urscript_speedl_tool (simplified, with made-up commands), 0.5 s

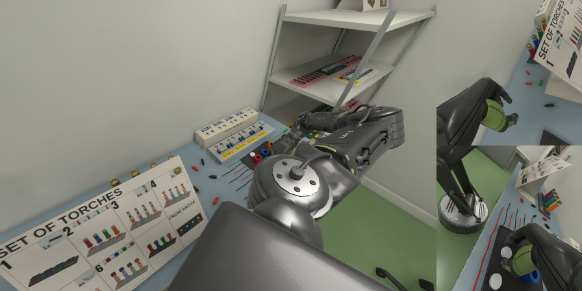R 284 577 474, 0 100 -1, -87 -1 -49, 18, tips 15 30 124, 24 64 126, 6 62 125, -10 40 58, -21 40 53. L -560 391 25, 0 100 0, -1 0 -100, 13, tips 15 -27 124, 15 -66 125, 7 -44 74, -10 -40 66, -21 -39 60. Base. Head -59 44. Camera 623, 0 70 72, 100 0 0

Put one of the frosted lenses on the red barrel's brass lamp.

right: speedl(in_tool([-0.008, 0.047, -0.067, 0.00, 0.00, 0.02]), a=5)
right: rq_move(244)
right: set_thumb([0.001, -0.006, 0.000])
right: set_index([0.000, -0.001, 0.000])
right: set_middle([0.000, 0.005, -0.001])
right: set_ring([-0.002, 0.006, -0.005])
right: set_little([-0.001, 0.002, -0.002])
left: speedl(in_tool([0.000, -0.001, 0.000, 0.00, 0.00, 0.00]), a=5)
left: rq_move(222)
left: set_thumb([0.000, 0.000, 0.000])
left: set_index([0.000, 0.000, 0.000])
left: set_middle([0.000, 0.000, 0.000])
left: set_ring([0.000, 0.000, 0.000])
left: set_little([0.000, 0.000, 0.000])
set_base([0.000, 0.000, 0.000])
set_head([0.00, 0.00])
